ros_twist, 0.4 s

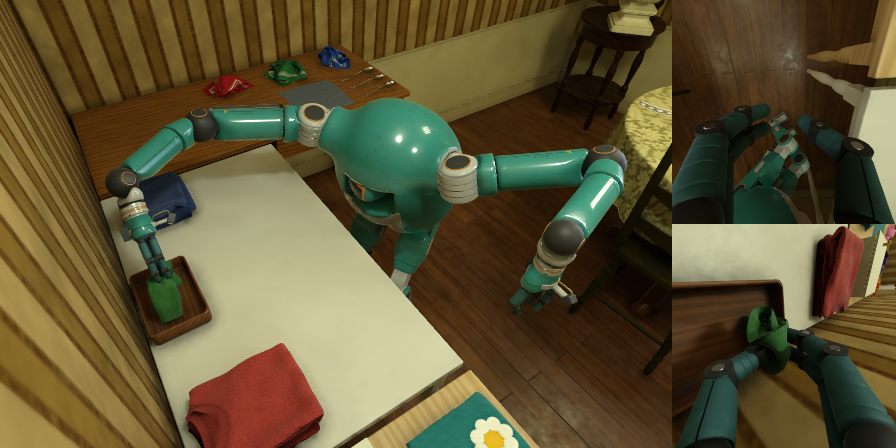R 698 -256 133, 31 65 -69, 30 63 72, 5, tips 0 -17 146, 12 5 147, -12 6 147. L 285 500 102, 0 -1 -100, 85 -52 1, 30, tips 0 24 146, 12 -23 146, -12 -23 147. Base. Camera 1013 462 958, -59 -40 -71, -55 83 -1

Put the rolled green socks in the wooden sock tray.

right_twist: {linear: {x: 0.014, y: 0.031, z: -0.039}, angular: {x: 0.04, y: -0.01, z: 0.01}}
right_gripper: {position: 0.000}
right_thumb: {thumb_x: 0.000, thumb_y: 0.000, thumb_z: 0.000}
right_index: {index_x: 0.000, index_y: 0.000, index_z: 0.000}
right_middle: {middle_x: 0.000, middle_y: 0.000, middle_z: 0.000}
left_twist: {linear: {x: 0.000, y: 0.000, z: 0.000}, angular: {x: 0.00, y: 0.00, z: 0.00}}
left_gripper: {position: 0.030}
left_thumb: {thumb_x: 0.000, thumb_y: 0.000, thumb_z: 0.000}
left_index: {index_x: 0.000, index_y: 0.000, index_z: 0.000}
left_middle: {middle_x: 0.000, middle_y: 0.000, middle_z: 0.000}
cmd_vel: {linear: {x: 0.000, y: 0.000}, angular: {z: 0.000}}
